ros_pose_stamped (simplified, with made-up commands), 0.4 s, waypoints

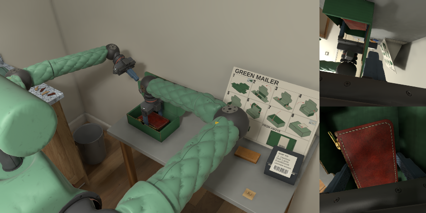R 761 222 41, 0 0 -100, 100 -5 0, 94. L 861 408 162, -10 -88 -47, 99 -11 0, 0. Base. Camera -44 -540 1007, 58 52 -63, 62 -78 -7
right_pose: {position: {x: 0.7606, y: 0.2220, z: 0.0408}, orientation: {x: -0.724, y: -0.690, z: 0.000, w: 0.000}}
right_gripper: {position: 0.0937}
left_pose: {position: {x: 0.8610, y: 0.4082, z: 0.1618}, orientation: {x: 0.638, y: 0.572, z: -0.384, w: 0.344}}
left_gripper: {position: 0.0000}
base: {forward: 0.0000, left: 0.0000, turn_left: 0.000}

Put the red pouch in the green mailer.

right_pose: {position: {x: 0.7612, y: 0.2220, z: 0.0165}, orientation: {x: -0.724, y: -0.690, z: 0.001, w: 0.000}}
right_gripper: {position: 0.1087}
left_pose: {position: {x: 0.8614, y: 0.4084, z: 0.1617}, orientation: {x: 0.638, y: 0.574, z: -0.382, w: 0.343}}
base: {forward: 0.0001, left: 0.0000, turn_left: 0.000}
